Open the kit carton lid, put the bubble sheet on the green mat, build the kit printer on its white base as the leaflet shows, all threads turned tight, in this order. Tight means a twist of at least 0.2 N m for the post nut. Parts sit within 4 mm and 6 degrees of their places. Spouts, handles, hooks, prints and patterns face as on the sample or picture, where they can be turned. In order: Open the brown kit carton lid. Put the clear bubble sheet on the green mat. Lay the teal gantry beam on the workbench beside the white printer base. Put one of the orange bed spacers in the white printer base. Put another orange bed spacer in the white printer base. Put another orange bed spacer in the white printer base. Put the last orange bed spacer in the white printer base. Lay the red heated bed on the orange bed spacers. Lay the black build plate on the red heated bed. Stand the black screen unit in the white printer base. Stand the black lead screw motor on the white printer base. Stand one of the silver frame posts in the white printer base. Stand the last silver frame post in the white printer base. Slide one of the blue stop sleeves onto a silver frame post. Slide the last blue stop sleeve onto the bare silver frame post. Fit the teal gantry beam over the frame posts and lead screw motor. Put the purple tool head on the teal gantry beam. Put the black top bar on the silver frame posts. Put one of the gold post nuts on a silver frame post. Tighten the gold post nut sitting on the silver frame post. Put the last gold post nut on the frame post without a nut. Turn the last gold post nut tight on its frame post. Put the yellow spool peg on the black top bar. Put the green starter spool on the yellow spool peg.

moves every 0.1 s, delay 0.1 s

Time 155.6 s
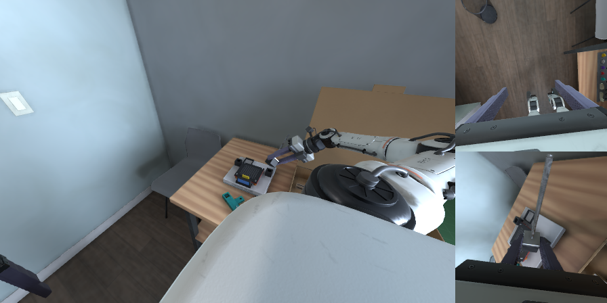C535 R547622401435567535574566511042e600553307 L394606257500600500550500587128e392550182 E440534

R480503520520482493500
R479503520520482493500
R479503520520483493500
R478504520521483492500
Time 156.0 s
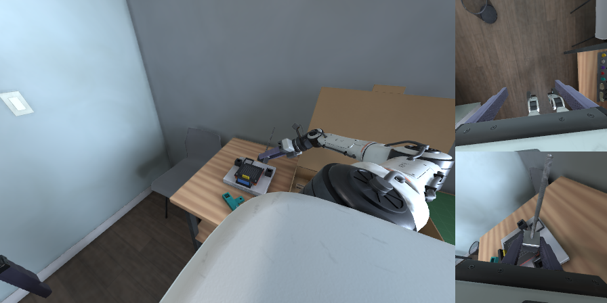C535 R539623408432564537573551546042e596559312 L394607257500600500550500587128e392550182 E440534

R478506521521483492500
R478508522521483492500
R479512520520484493500e479522517
R482515517518486493500e479523514
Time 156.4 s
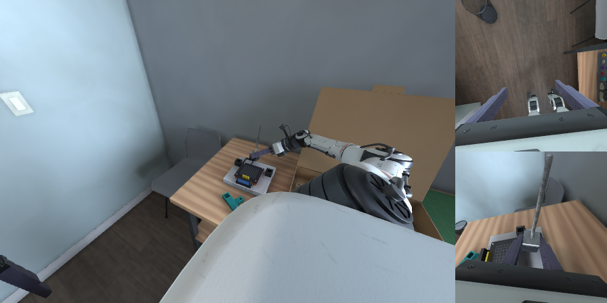C535 R530627418430560538561523576042e589566321 L394606257500600500550500587128e392550182 E440534

R489513511514490495500
R495509505509495497500
R499505501504498499500
hold
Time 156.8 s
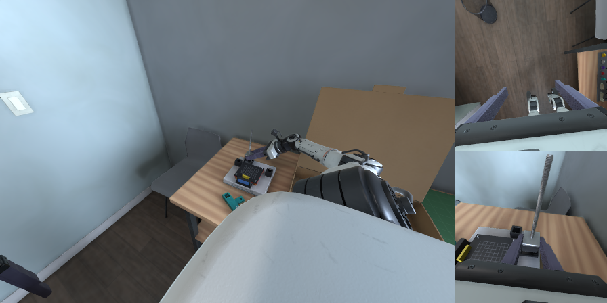C535 R524633423429558540549500587042e582574325 L394606257500600500550500587128e392550182 E440534

hold
hold
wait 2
R500498499
hold
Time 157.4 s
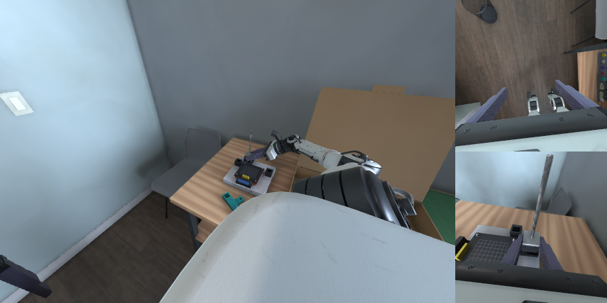C535 R524633423428557540549500587042e581574325 L394606257500600500550500587128e392550182 E440534

hold
hold
R501500500
R501501500
R501503500
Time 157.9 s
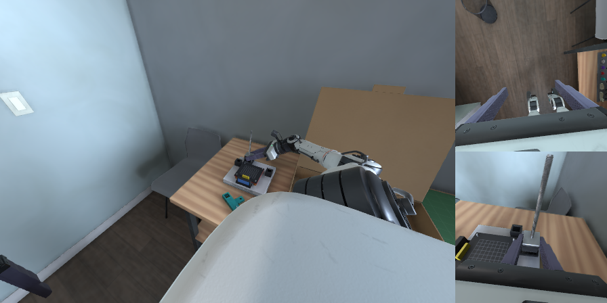C535 R524633423428557540549500587042e581574325 L394606257500600500550500587128e392550182 E440534

R500504500
R500505500
R500504500
R500504500
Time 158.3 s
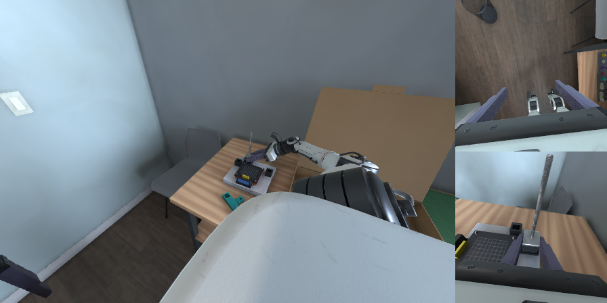C535 R524636423428557540549500587042e581575325 L394606257500600500550500587128e392550182 E440534

R500505500
R500504500
hold
hold
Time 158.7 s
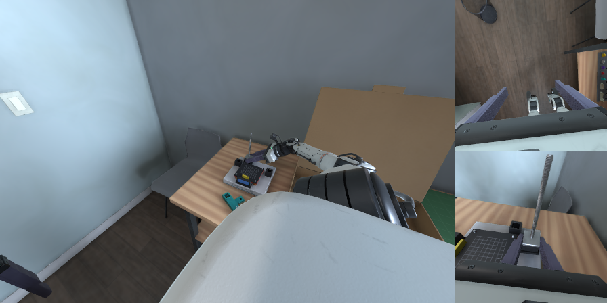C535 R524637424428557540549500587042e580576326 L394607257500600500550500587128e392550183 E440534

hold
hold
R500500500500500500510
R500499500500500500508
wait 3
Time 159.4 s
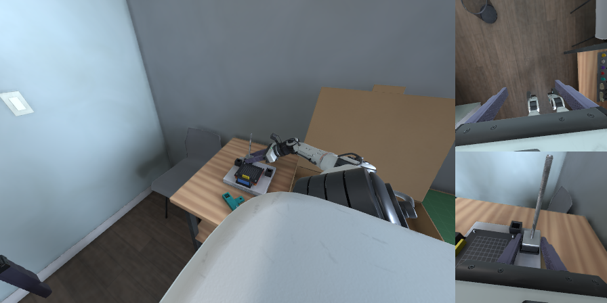C535 R524637424428557540549500587050e580576325 L394607257500600500550500587128e392550182 E440534

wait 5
R500501500
hold
hold
hold
R502498499
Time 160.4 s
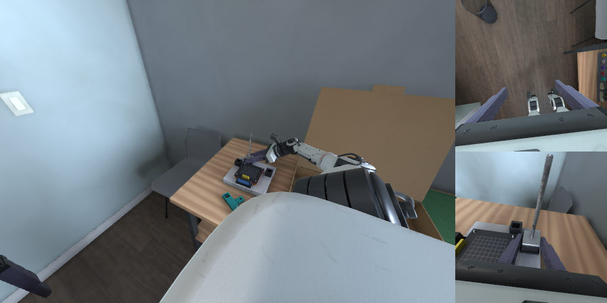C535 R524637424428557540549500587050e580576325 L394607257500600500550500587128e392550182 E440534

R506495497
R515489492
R523483487498501501484
R527479482492505503500
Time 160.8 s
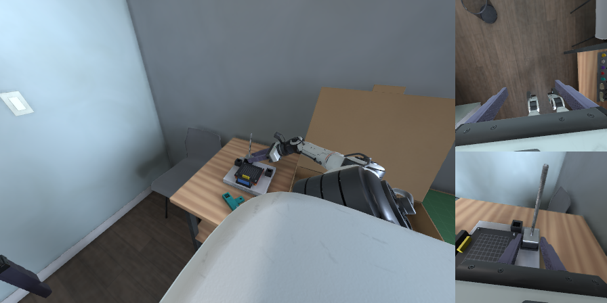C535 R529634421428557540549500587050e583575323 L394607257500600500550500587128e392550182 E440534

R527479479486510505500
R526484477483514507500
R524489475481516508500
R522493475480517508500
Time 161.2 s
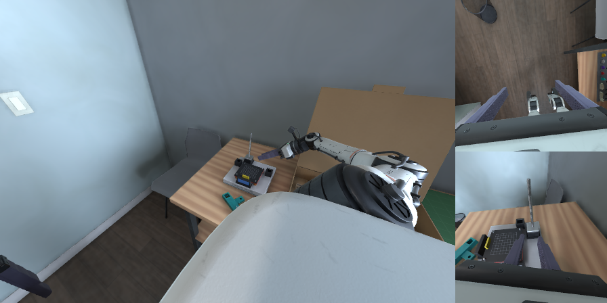C535 R542625410431561539564527572034e595565311 L394607257500600500550500587128e392550182 E440534

R520495475479517508500e514487478
R520496475480517509500e512489480
R520498475480517509500
R519499476480518508500
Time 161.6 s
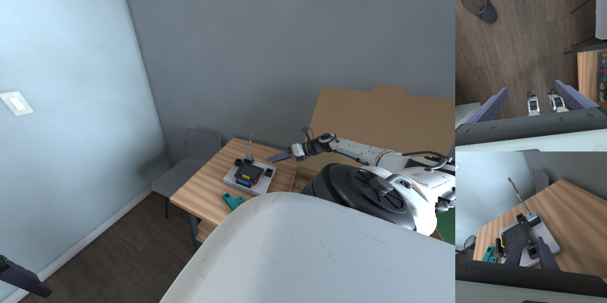C535 R551624399433564538574554540034e601558302 L394607257500600500550500587128e392550183 E440534

R518498477481518507500
R518499477481518507500
R518500476481518508500
R518500477481518508500
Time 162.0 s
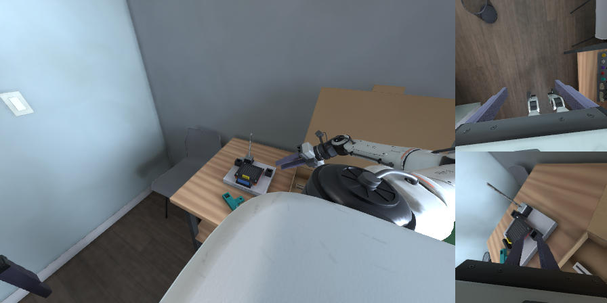C535 R558623390436567537574567506034e604551295 L394607257500600500550500587128e392550183 E440534

R518501477481519507500
R518502477481519507500
R517502477482519507500e500472493
R517502477482519507500e497463499
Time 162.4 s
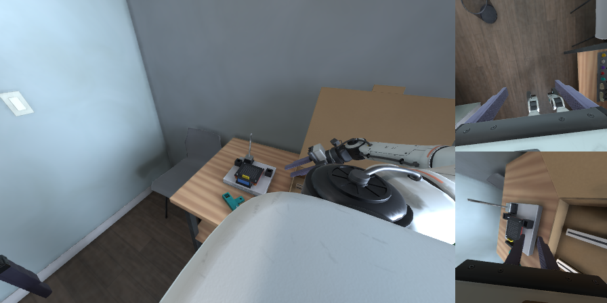C535 R566623379439571536561571465034e605543289 L394607257500600500550500587128e392550183 E440534

R518502477482520507500e494462504
R518502477483520507500e492465507
R517503478483520507500e490468510
R517503477483520507500e490473510
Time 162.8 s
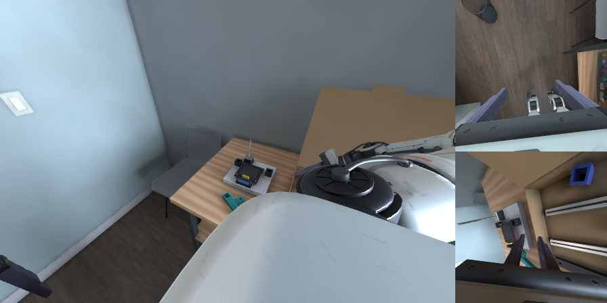C535 R574624369442574535537562431034e603527290 L394607257500600500550500587128e392550182 E440534

R518504477483520507500e490478509
R519505477483521506500e493485506
R519506476483521506500e493487506
R519507475484521506500e493489509
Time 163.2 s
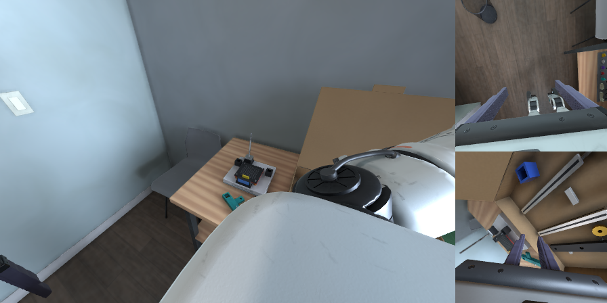C535 R584626357446577533501540408034e598515294 L394606257500600500550500587128e392550182 E440534

R519509476484521506500
R519512476484522506500
R519515476485522506500
R518519478486521505500
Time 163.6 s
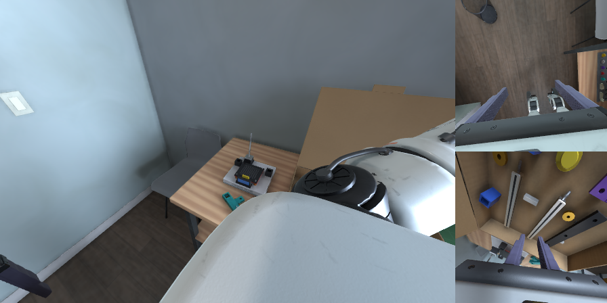C535 R591631348449580532471519406034e597514296 L394606257500600500550500587128e392550182 E440534

R515523482487519505500
R508520490490514504500e506514500
R503514497494508502500e506511493
R501507499e504507494
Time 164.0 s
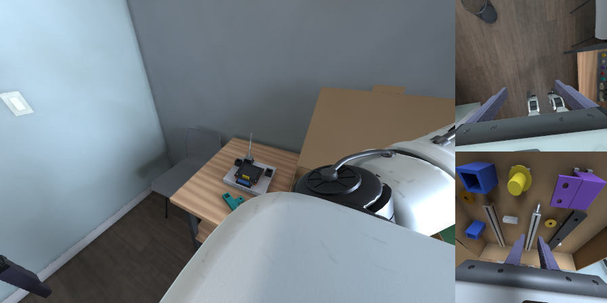C535 R596640341451582531446500416034e600520295 L394607257500600500550500587128e392550182 E440534

hold
R501500500500500499500
hold
hold
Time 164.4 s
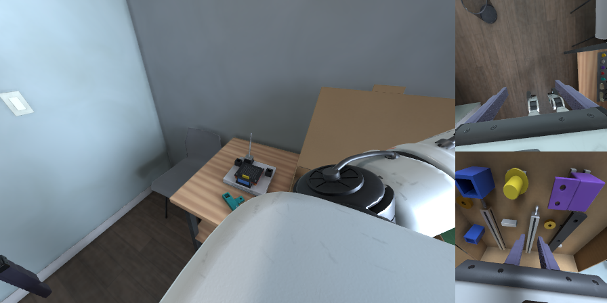C535 R597641341452582531446500416034e600521294 L394606257500600500550500587128e392550182 E440534

R499503500
R499507500e504508494
R500512500e507514488
R500514500e508517487
R500512500e506514490
